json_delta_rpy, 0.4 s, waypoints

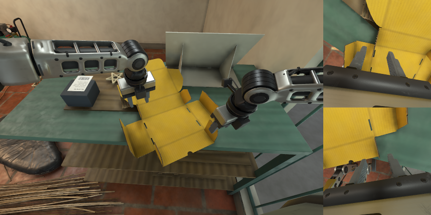R 343 -268 918, 17 3 -99, 20 -98 0, 50. L 500 -9 940, 18 3 -98, 20 -98 1, 50. Base. Head -12 49. Camera 115 -16 1330, 65 -14 -75, -21 -98 0

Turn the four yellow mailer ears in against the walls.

{"right": {"position": {"x": 10.0, "y": 2.4, "z": -48.3}, "rotation": {"roll": -0.1, "pitch": 0.2, "yaw": 0.8}}, "left": {"position": {"x": 8.4, "y": 4.8, "z": -57.2}, "rotation": {"roll": 0.2, "pitch": 1.0, "yaw": 0.5}}, "head": {"pan": 0.1, "tilt": -0.2}}
